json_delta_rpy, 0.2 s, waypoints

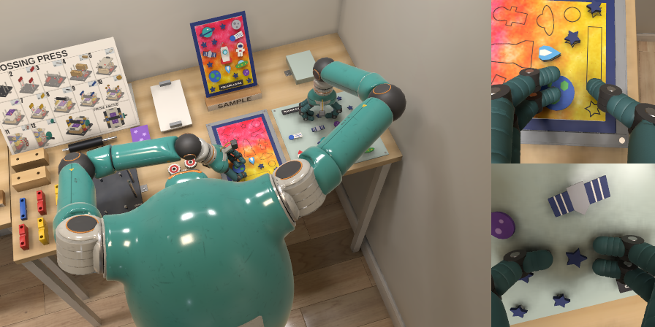R 458 -470 -1, 1 0 -100, 30 95 0, 35, tips 0 -27 129, 12 25 130, -12 25 130. L 322 -167 36, 2 -59 -81, -100 -1 -2, 25, tips 0 22 145, 12 -21 146, -12 -20 146. Base. Camera -483 -23 1381, 52 -10 -85, -26 -96 -4

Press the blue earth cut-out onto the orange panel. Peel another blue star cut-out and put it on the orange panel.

{"right": {"position": {"x": 0.4, "y": -0.7, "z": -1.6}, "rotation": {"roll": -0.1, "pitch": 0.1, "yaw": 0.0}, "grip": 0.23, "thumb": {"thumb_x": 0.0, "thumb_y": 2.3, "thumb_z": 0.2}, "index": {"index_x": 0.0, "index_y": -4.0, "index_z": 0.0}, "middle": {"middle_x": 0.0, "middle_y": -3.5, "middle_z": 0.1}}, "left": {"position": {"x": -1.7, "y": 0.1, "z": -9.6}, "rotation": {"roll": 0.5, "pitch": 1.2, "yaw": 0.0}, "grip": 0.22, "thumb": {"thumb_x": 0.0, "thumb_y": 0.2, "thumb_z": -0.1}, "index": {"index_x": 0.0, "index_y": -0.6, "index_z": -0.1}, "middle": {"middle_x": 0.0, "middle_y": -3.5, "middle_z": 3.0}}, "base": {"forward": 0.2, "left": -0.2, "turn_left": 0.0}}
